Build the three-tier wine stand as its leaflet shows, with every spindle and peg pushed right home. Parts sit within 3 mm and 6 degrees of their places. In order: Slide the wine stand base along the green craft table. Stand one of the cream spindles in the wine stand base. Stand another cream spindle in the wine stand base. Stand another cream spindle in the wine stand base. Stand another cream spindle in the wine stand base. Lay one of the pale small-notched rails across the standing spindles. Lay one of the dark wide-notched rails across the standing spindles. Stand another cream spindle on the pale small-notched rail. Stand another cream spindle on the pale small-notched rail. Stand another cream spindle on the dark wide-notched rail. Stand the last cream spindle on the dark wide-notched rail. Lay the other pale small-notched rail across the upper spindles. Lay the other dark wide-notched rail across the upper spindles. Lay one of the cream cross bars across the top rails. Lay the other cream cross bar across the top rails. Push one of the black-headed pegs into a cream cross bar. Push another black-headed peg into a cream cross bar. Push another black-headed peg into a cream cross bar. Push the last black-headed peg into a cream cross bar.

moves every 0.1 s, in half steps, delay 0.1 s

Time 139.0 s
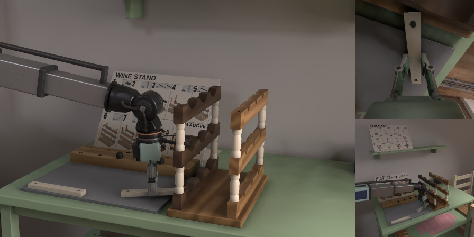C513 R481629577506600499499499400025e454568583

R470478511
R457454514
R455430516
R468402513500502500500
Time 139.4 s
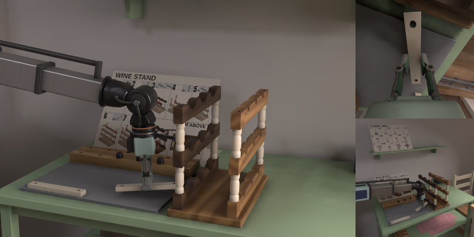C513 R476624578506600498499499400025e450565585

R484382508500504500500
R499370504500504502500
R505366503501504502500
R509364504501504502500
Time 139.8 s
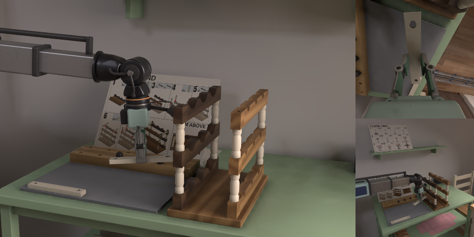C513 R474602580506600498497498400025e446544586

R511364507501506502500
R515364508
R518366511500506500500
R522366512500506500500
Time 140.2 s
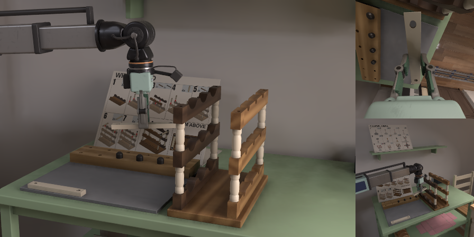C513 R476578581505600499494499400025e448524587

R525368514500506500500
R531368516500506502500
R536370519500506502500
R545374526501506502500
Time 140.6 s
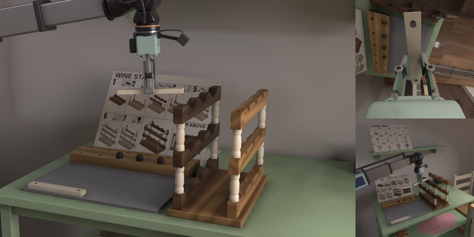C513 R480558583505600498491499400025e452509589

R554380530501508502500
R567392537501508502500
R580402544500510502500
R592420551500510500500
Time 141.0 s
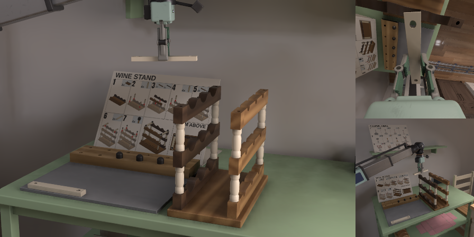C513 R489538589504600499486499401025e462490593

R603440558502512500500
R610462562501512502500
R616480564501512502500
R618498566501512502500
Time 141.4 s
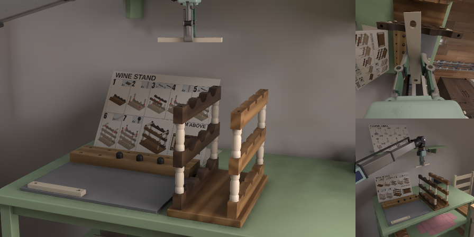C513 R507528598502600499479499402025e479479600

R618512566502512500500
R614530565502512500500
R608550562502512500500
R596574554500512500500
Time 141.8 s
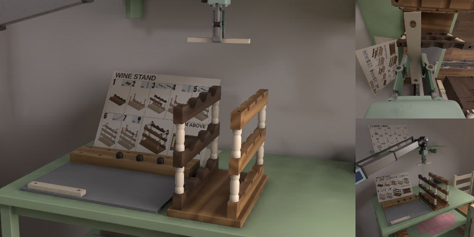C513 R529532611501600500471500404025e505481612

R580592544500510500500
R556608532500508500500
R536610521502506500500
R518596509
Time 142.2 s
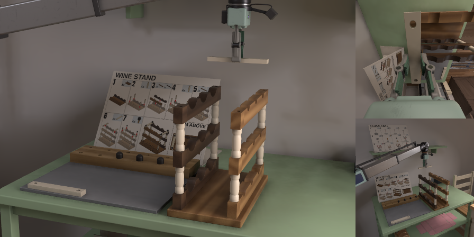C513 R540547617500600499467499406025e515492617

R507572504
R502542500500502500500
hold
hold
